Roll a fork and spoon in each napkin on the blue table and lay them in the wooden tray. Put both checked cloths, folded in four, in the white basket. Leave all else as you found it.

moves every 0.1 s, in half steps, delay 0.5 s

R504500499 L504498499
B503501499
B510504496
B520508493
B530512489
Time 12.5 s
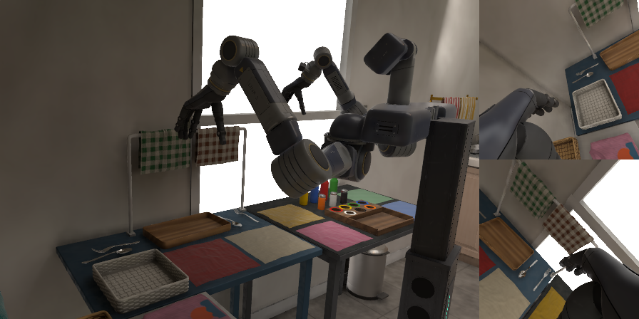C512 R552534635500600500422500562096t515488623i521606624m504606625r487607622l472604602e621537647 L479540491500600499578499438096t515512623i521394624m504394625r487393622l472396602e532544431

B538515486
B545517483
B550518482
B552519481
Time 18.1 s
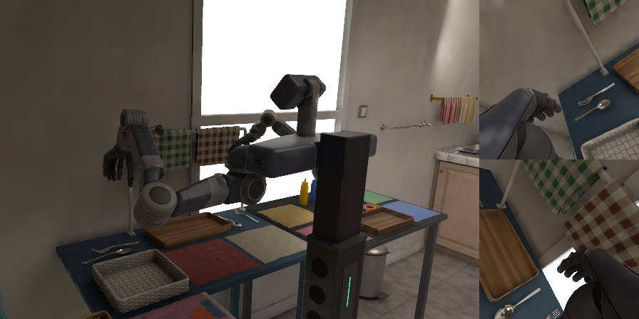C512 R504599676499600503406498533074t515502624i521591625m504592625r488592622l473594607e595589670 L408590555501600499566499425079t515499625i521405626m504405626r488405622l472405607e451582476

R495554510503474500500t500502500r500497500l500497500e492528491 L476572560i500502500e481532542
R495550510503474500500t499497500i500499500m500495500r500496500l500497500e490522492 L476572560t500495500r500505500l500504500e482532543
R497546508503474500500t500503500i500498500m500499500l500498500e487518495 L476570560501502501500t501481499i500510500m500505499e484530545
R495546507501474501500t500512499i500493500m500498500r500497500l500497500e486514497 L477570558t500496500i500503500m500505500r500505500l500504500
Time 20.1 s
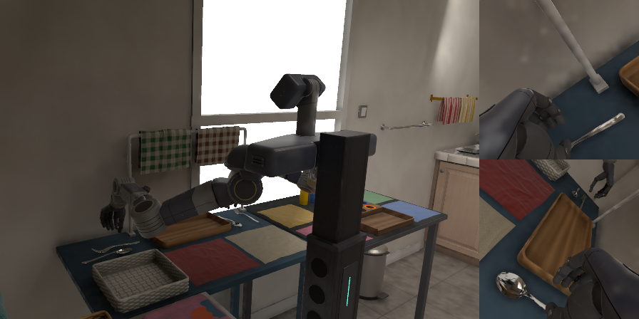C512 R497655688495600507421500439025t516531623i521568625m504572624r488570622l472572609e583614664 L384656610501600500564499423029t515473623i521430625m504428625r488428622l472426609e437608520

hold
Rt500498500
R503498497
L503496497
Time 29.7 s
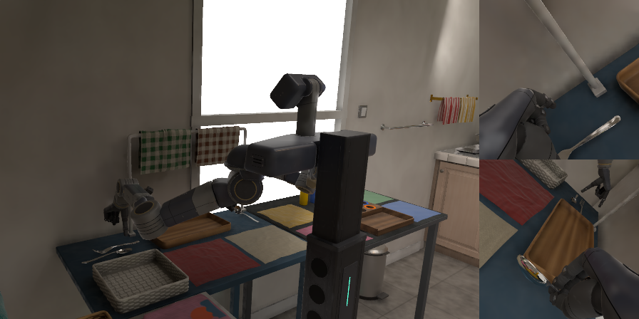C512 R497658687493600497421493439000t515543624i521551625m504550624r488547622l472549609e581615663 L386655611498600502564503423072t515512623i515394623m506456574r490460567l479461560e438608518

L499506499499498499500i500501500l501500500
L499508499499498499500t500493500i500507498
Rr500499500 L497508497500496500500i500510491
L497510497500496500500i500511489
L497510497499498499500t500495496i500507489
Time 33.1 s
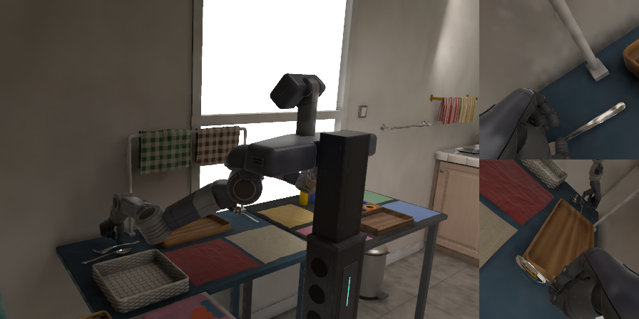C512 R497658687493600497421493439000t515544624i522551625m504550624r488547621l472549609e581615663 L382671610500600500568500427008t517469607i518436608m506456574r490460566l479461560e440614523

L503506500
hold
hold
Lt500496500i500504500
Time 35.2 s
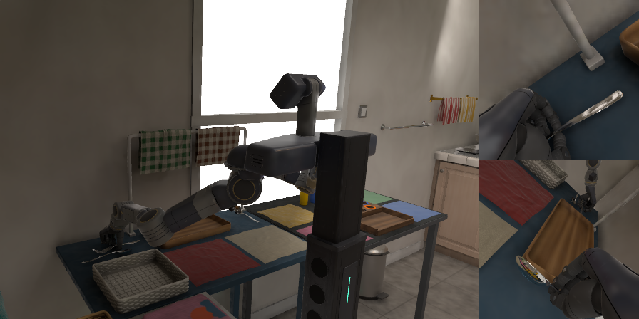C512 R497658687493600497421493439000t515544624i522551625m504550624r488547621l472549609e581615663 L381678609500600500568500427000t518464605i519446606m506456571r490460563l479461557e441616524

L501490499m500499498l500499499
L501482499l500499499
L501480499t500497499i500503499r499499499
L501480499
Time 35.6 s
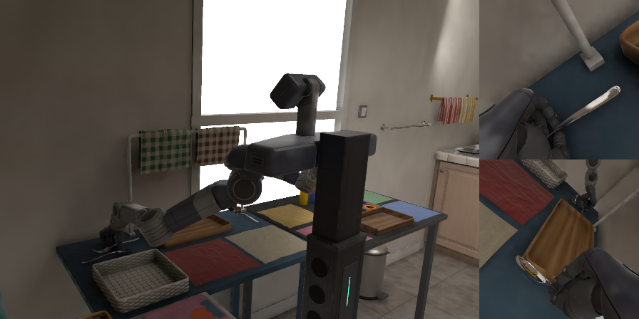C512 R497658687493600497421493439000t515544624i522551625m504550624r488547621l472549609e581615663 L381678609500600500568500427000t518461605i519448606m506456567r490460560l479461554e441616524

L501480499
L501480499t500497499
L501480499
L503478497
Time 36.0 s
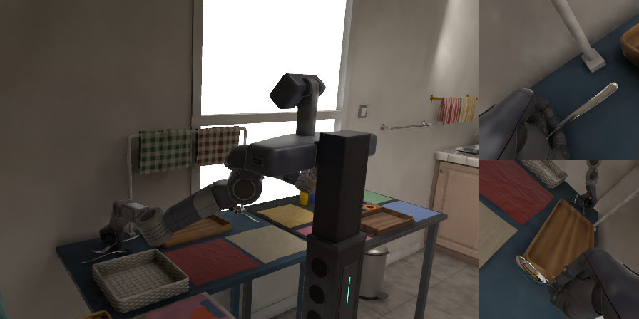C512 R497658687493600497421493439000t515544624i522551625m504550624r488547621l472549609e581615663 L381676609500600500568500427000t518461605i519449607m506455565r490459558l479459553e441616523

L504478499m500500501
L501482499t500498500i500502499m500501502r500500501l501501501
L501488499m500501503r500500502l501501502
hold
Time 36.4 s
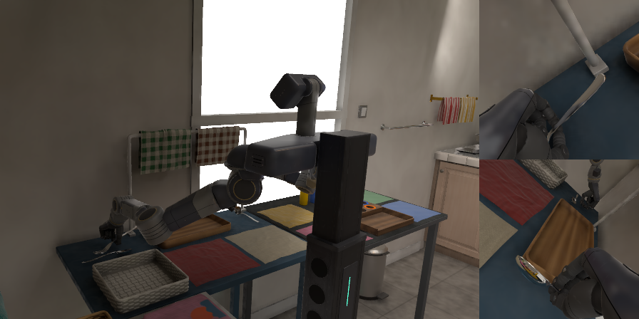C512 R497658687493600497421493439000t515544624i522551625m504550624r488547621l472549609e581615663 L381673609500600500568500427000t518460605i519449607m506455564r490458558l478459552e440614523

hold
Lr500500501
L501500499m500500501
L503504500
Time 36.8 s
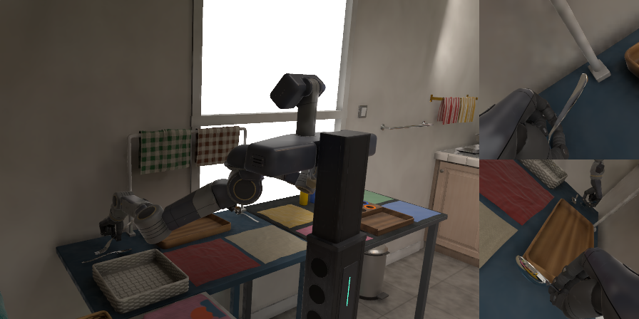C512 R497658687493600497421493439000t515544624i522551625m504550624r488547621l472549609e581615663 L381669609500600500568500427000t518460606i519449608m506456565r490458558l478459552e440613522

L503510500
L503520500
L504526499e501504510
L504528499
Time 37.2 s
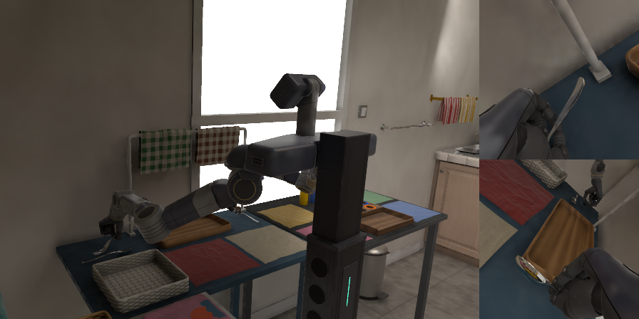C512 R497658687493600497421493439000t515544624i522551625m504550624r488547621l472549609e581615663 L381668609500600500568500427000t517460606i519449608m506456567r490458560l479460554e440613522

L503526500
L503522500
L503514500
Lt500501499i500499499m500500502r500500502l500500502
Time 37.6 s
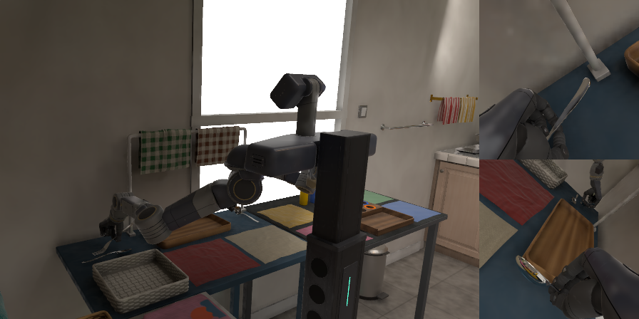C512 R497658687493600497421493439000t515544624i522551625m504550624r488547621l472549609e581615663 L381671609500600500568500427000t517460606i519449608m507457568r490459560l479460554e440614523

Lt500507501i499492500m500499503
Lt500510500i498487500m500499504r500499503
Lm500499503r500500502l500500502
Lt500506500i499493500r500500502
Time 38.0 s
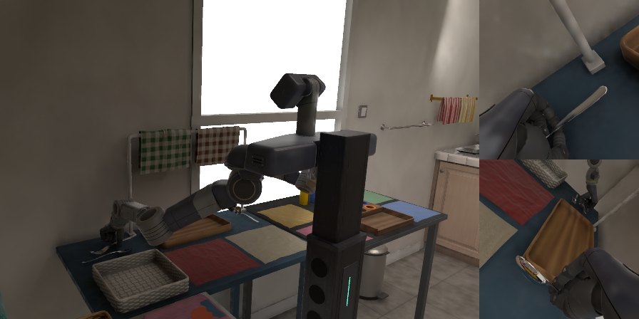C512 R497658687493600497421493439000t515544624i522551625m504550624r488547621l472549609e581614663 L382677610500600500568500427000t517460606i519449608m507457568r490459560l479460554e441616524

Lm500500502l500500502
Lt500501500r500500502
Lr500501501
L503488497m500501501r500501501l501501501
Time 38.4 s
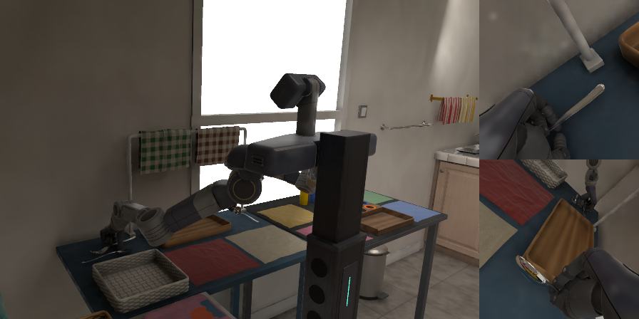C512 R497658687493600497421493439000t515544624i522551625m504550624r488547621l472549609e581614663 L382678610500600500568500427002t517466607i518442608m507456571r490458562l478460556e441616524

L501476499r500501501
L500462497
L500456497
L500462497
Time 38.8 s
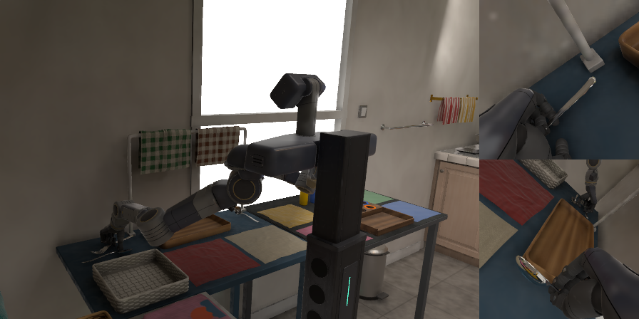C512 R497658687493600497421493439000t515544624i522551625m504550624r488547621l472549609e581614663 L382678610500600500568500427011t517471606i517435608m507456573r490458565l478460558e441616524

L500470497
L500484497
L501494499
hold
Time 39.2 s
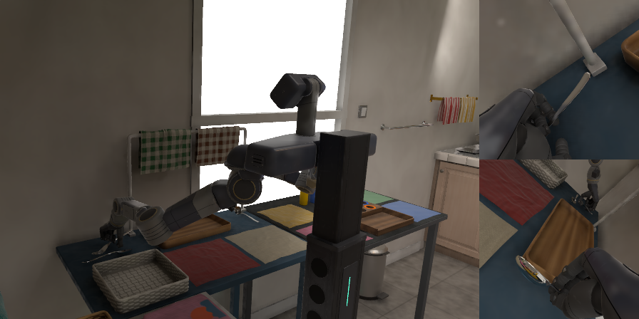C512 R497658687493600497421493439000t515544624i522551625m504550624r488547621l472549609e581614663 L382673610500600500568500427010t517471606i517435608m507457574r490460566l479461559e440615523

hold
hold
Lt500502503i500497505m499500503
Lt501512513i499486514m499498518
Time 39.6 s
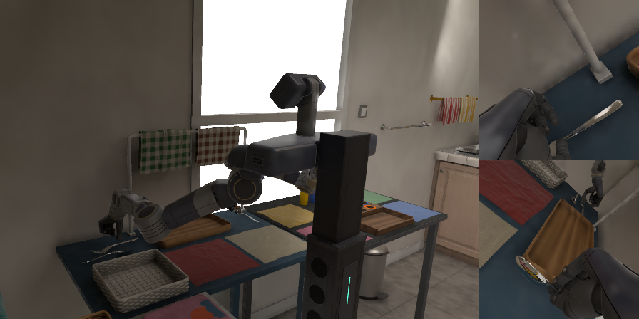C512 R497658687493600497421493439000t515544624i522551625m504550624r488547621l472549609e581614663 L381667609500600500568500427010t517471606i517435608m507457574r490460566l479461559e439612522

Lt502527518i501472517m498480540
Lt501532514i503468511m500446546
Lt498529505i505477504m501446532
Lt496517499i506490500m502460512
Rt502512495 Lt497508498i504495498m501480500
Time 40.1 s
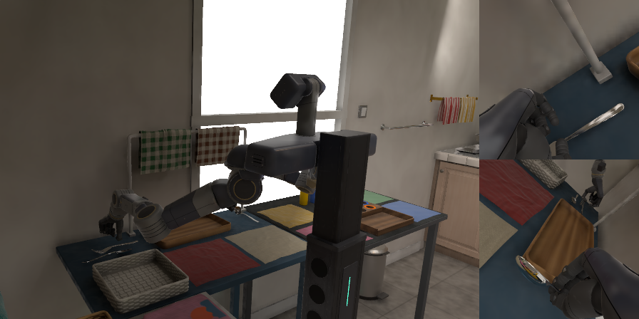C512 R497658687493600497421493439000t515544624i522551625m504550624r488547621l472549609e581614663 L381667609500600500568500427012t517472608i517433611m506457576r490460566l479461559e439612522

Ri499492497 Li502497499
Lt499500500i501499500m500499499
Lt500497501i500502501m500502500
Ri499491497r499500500l501499499 Lt500494501i500507501m500504500
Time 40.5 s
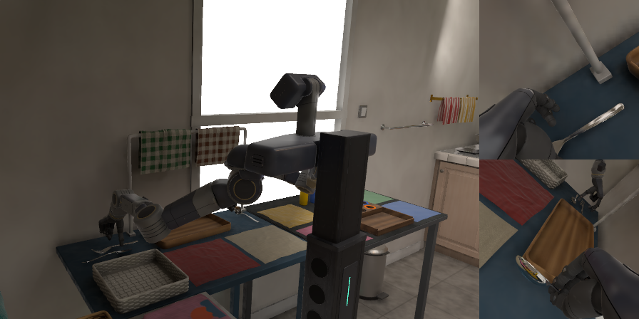C512 R497658687493600497421493439000t515544624i522551625m504550624r488547621l472549609e581614663 L381667609500600500568500427083t518504625i520399626m505414625r490460566l479461559e439612522

L501498499t500494502i500502501m500501501
Rt502507498i499493498 Lt500491502i500502501m500503501r500500498l500500499
Rt501503499i499495498m501500500r500501501l500501500 L500498497t500495500i500499499m500505500r500500501l500500501
Lt500497499i500503499m500507499r500500501
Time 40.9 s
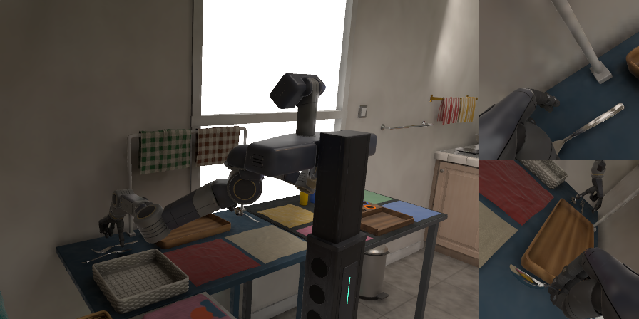C512 R497658687493600497421493439000t515545623i522552626m504551624r488545621l472549610e581614663 L381667609500600500568500427096t515512623i524395624m506396625r490460566l479461559e439612522

L500498497501498501500i500507499m500504500r500500501l500500501
Rm500499500 L500500497t499498499i500505499m500505500
Rl500501500 L500500497t499495500i500504500m500505500
L499500499t500494500i500505500m500508500
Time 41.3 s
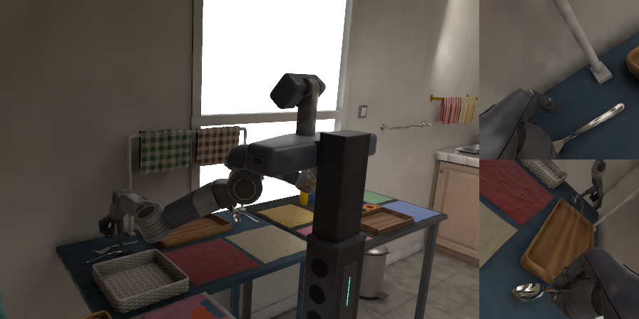C512 R497658687493600497421493439000t514545623i522552626m504551624r487545621l473548609e581614663 L381667609500600500568500427091t515505625i523401626m506398626r490460566l479461559e439612522

L499500499501502501500t500494500m500505500
L500500497t500494500i500507500m500505500
Rl500501500 L500500494501500501500t500494500m500505500
L500500497t500492500i500507500m500508500
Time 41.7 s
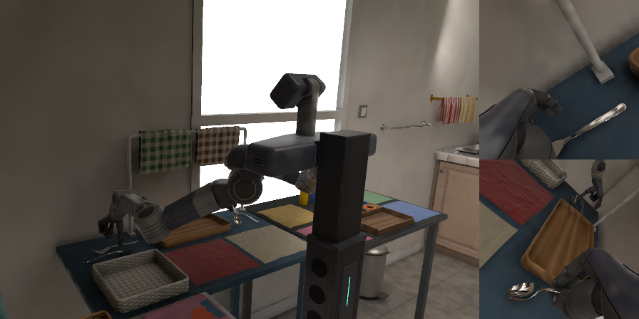C512 R497658687493600497421493439000t514544623i522552626m505551625r488546622l473549609e581614663 L381667609500600501569501427080t515501624i523407625m506405625r490460566l478461560e440613522

L500500497t500495500m500505500
L500500497501500501500t500493500i500507500m500507500
Rl500501500 L500502497t500496500m500505500e497496500
L500502497t500493500i500507500m500508500
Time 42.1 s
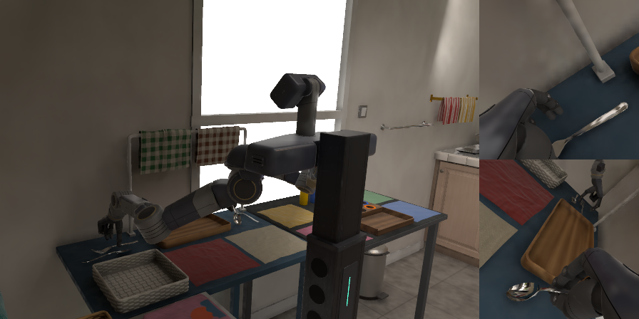C512 R497658687493600497421493439000t514544623i522551626m504551625r488546622l473550609e581614663 L380668609499600502568502427065t515493624i523414625m506413625r490460566l478461560e440613521

Lt500491500m500505500
L500500497t500494500i500508500m500505500
Rl500501500 Lt500492500m500505500
L501502499t500497500i500505500m500505500
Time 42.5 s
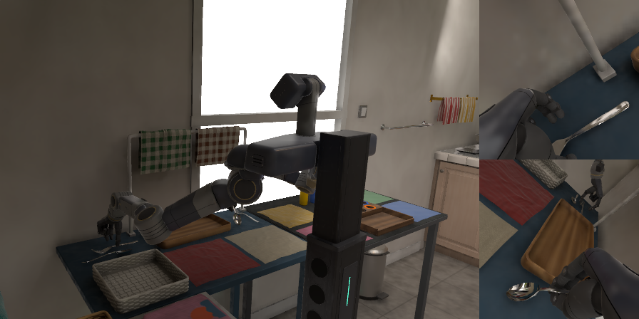C512 R497658687493600497421493439000t514544623i522551626m504551625r488546622l473551609e581614663 L380668608498600502568503427052t515487624i523420626m506419625r490460566l478461560e440614521

L501506499t500497500i500504500m500505500
L501510499t500500499i500502500m500501500
Rl500501500 L501512499t500495499i500504499m500502499r500500499l501500499
L503514500t499500500i500501500m500501500r500500499
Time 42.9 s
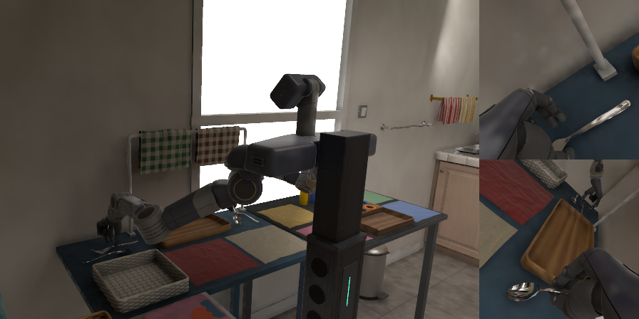C512 R497658687493600497421493439000t514544623i522551626m504551625r488546622l473552609e581615663 L379668608498600502568503427036t515478624i523427626m506427625r490460566l478461560e440613521

L503514500t500496499i500503499m500503499
L501510499t501493499i500504499m500504499r500500497l500500498
Rl500501500 L501504499t500501500i501500500m501500500r500500501l500500501
Lt500498500i500501500m500501500r499500500l500500499
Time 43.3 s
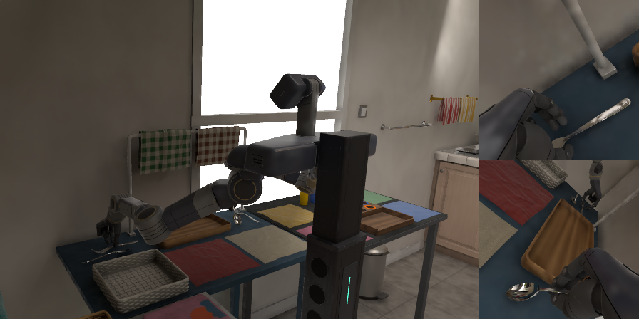C512 R497658687493600497421493439000t514544623i522551626m504551625r488546622l473553609e581615663 L379670608498600502568503427027t515475624i523433626m506433625r490460566l478461560e440614521

Lt499505502i500496501m500498501r500500502l500500501
hold
Rl500501500 Lt500505502l500500501
L503502497
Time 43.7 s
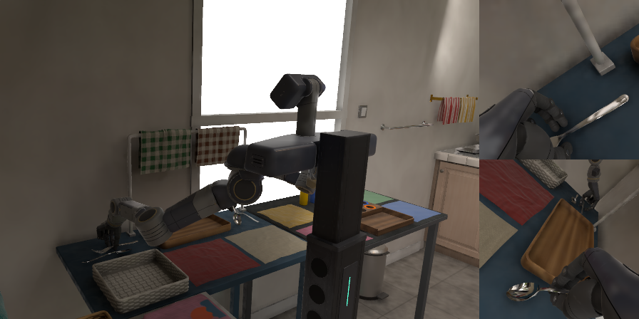C512 R497658687493600497421493439000t514544623i522551626m504551625r488546622l473553609e581615663 L379673608498600502568503427018t515469623i523437624m506436624r490460564l479461558e441615522

L503504497t500498500i500503500m500503500
L503506497t500495500i500505500m500505500
Rl500501500 Lt500495500i500505500
Lt500495500i500505500m500505500
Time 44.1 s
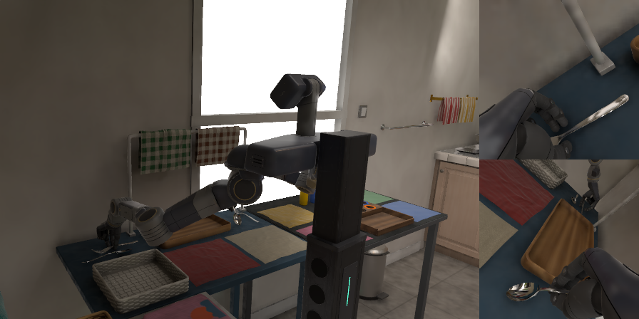C512 R497658687493600497421493439000t514544623i522551626m504551625r488546622l472554609e581615663 L379673608498600502568503427021t515470624i523434625m506434625r490460566l479461559e441615522

Lt500494500i500505500m500505500
Lt500493499i500505500m500505500
Lt500492499i500505500m500505500
Rl500501500 Lt500492499i500506500m500505500
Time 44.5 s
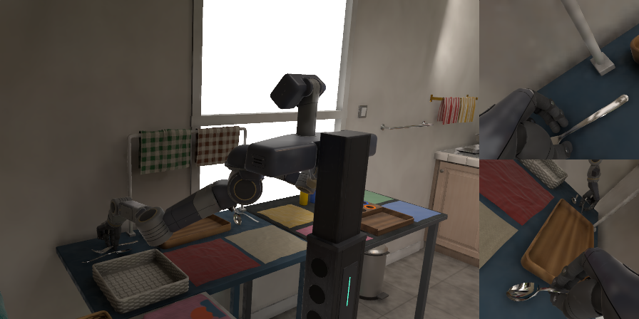C512 R497658687493600497421493439000t514544623i522551626m504551625r488546622l472555609e581615663 L379673608498600502568503427017t515469625i523438625m506438625r490460566l478461560e441615522

Lt500497500i500506500m500503500
Lt501496499i500501499m500502499
Lt501492497i499502498m500503498r500500499l500500499
Lt502487496i499503498m500505497r500500497l501500497
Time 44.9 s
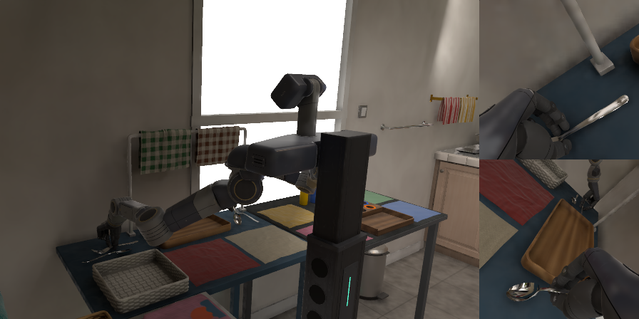C512 R497658687493600497421493439000t514544623i522551626m504551625r488546622l472556609e581615663 L379673608498600502568503427008t515466625i523443626m506444625r490460566l478461560e441615522

Rl500501500 Lt502486495i499504498
Li499505498m499505497r500500497
Lt501487496i499506498r500500497l501499497
Lt500492497
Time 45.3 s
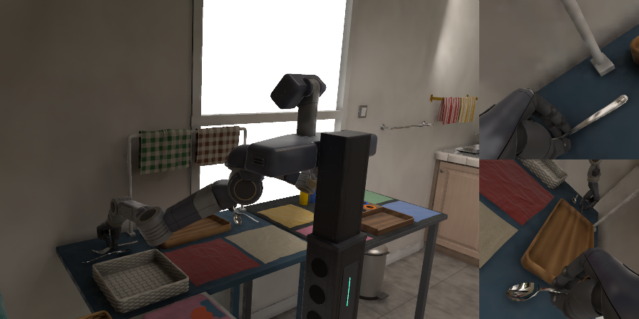C512 R497658687493600497421493439000t514544623i522551626m504551625r488546622l472557609e581615663 L379673608498600502568503427005t515465625i524446626m506445626r490460566l478461560e441615522

Lt500496499r500500497
Lt501494498r500500497l500500498
Rl500501500 Ll500500498
Lr500499497l500500498
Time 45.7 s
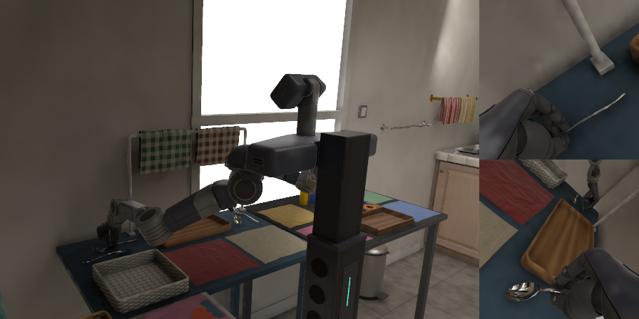C512 R497658687493600497421493439000t514544623i522551626m504551625r488546622l472558609e581615663 L379674608498600502568503427000t516457622i523448624m506448624r490460563l479461557e441615522

L501496499t500501502i500501501m501501502r500500507l500501506
L501490499l500501507
L501484499t500504501i500499500m501497501
L503480497t500497499i499502499m500500499r499499501l500500501
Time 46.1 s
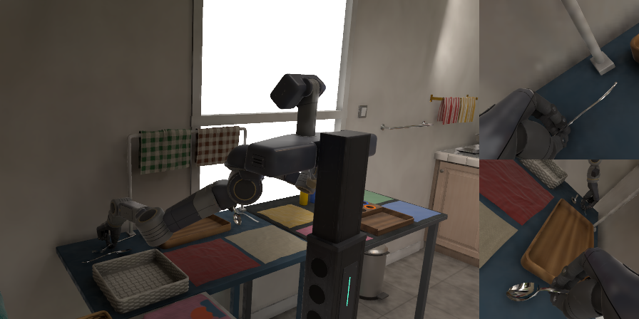C512 R497658687493600497421493439000t514544623i522551626m504551625r488546622l472558609e581615663 L379674608498600502568503427000t515457622i523449624m506448623r490460559l479460554e441615522

L503478497t501492497i499504498m499503498r500500497l500500498
L503478500i499505499l501500497
L501478499t501496499i500503500m500503500r500500497
L501480499i500503499r500500497l501499498
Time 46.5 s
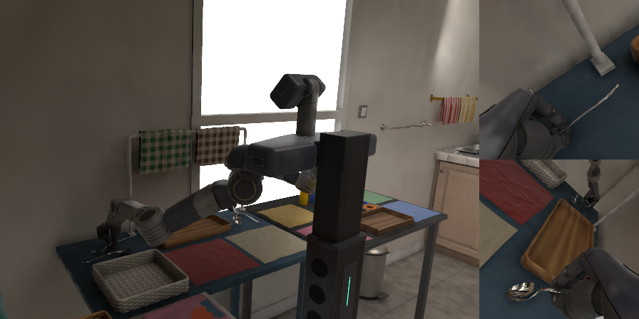C512 R497658687493600497421493439000t514544623i522551626m504551625r488546622l472559609e581615663 L379673608498600502568503427000t515459625i524448626m507448625r491460565l479461558e441615522

Ll500499498
L503494500m500502499r500499498
Ll500499499
Lt500495499
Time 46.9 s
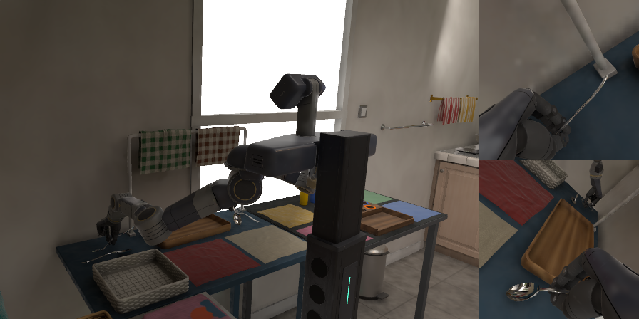C512 R497658687493600497421493439000t514544623i522551626m504551625r488546622l472559609e581615663 L379668608498600502568503427000t515457624i523449625m506448625r490460563l479461557e440614521

hold
R503500500 L501492499498500504500
R504502504 L504484499495500507500
R507506507 L507474499492500510500
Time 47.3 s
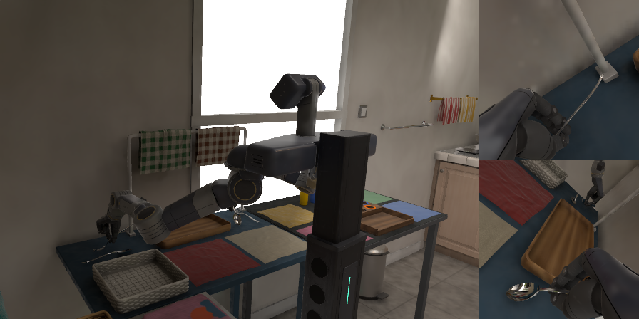C512 R497658687493600497421493439000t514544623i522551626m504551625r488546622l472559609e581615663 L379666608498600502568503427000t515458624i524450625m507449625r490459560l479460555e440613520

R507510510 L507468499489502515500e490476498
R506514513 L508464500488502516500
R506514513 L510464499488502516500
R506514513 L513472499490502512500
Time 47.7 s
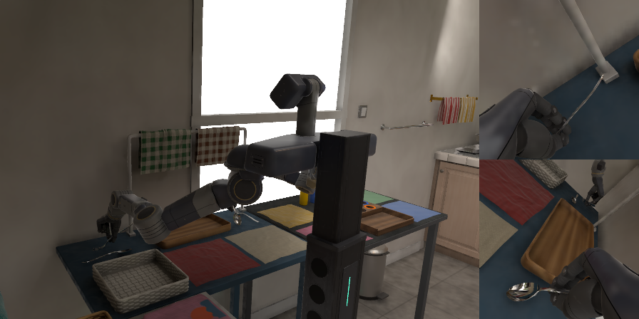C512 R497658687493600497421493439000t514544623i522551626m504551625r488546622l472559609e581615663 L379665608495600501568504427000t515458624i524449625m507448625r490459560l479459554e439612520

R505514512 L511480498492502510500
R505516512 L517488498494504505500
R504518510 L526494496
R501518510501500499500 L538498495499504501500
